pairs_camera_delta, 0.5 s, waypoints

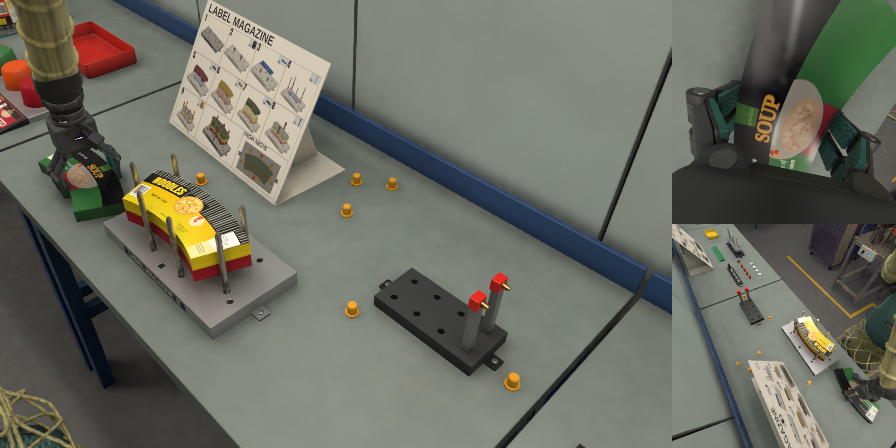R -517 -91 1280, -1 76 65, -79 39 -47, 98. Base. Camera 784, 1 -76 -65

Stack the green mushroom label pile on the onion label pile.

position x=+0 y=-20 z=-48 rotation rx=+0.0 ry=-0.4 rz=-0.3 grip=-14 | base forward=+0 left=+0 turn_left=+0.0
